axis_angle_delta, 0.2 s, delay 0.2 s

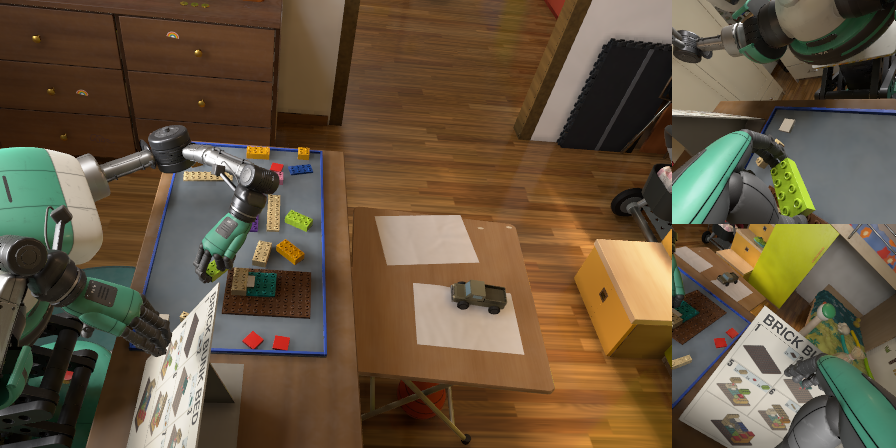R 423 -206 1032, 0 0 -100, 100 0 0, 96, tips 15 -12 123, 21 106 124, 4 106 125, -13 107 122, -28 104 102. L 525 90 853, -2 0 -100, 64 77 -1, 59, tips 15 -10 124, 23 -84 125, 6 -84 125, -10 -42 56, -22 -42 51. Base. Camera 648 -717 1821, 10 70 -71, 99 -3 11

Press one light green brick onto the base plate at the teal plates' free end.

right position: 0.0 0.0 0.0
left position: 6.9 0.0 0.1; rotation: 0.00 -0.03 1.00 17.9; gripper: 4.4; thumb: 0.1 -1.7 -0.2; index: 0.0 0.7 0.0; middle: 0.0 0.9 -0.2; ring: 0.0 0.0 0.0; little: 0.0 0.0 0.0
base: 0.0 0.0 0.0
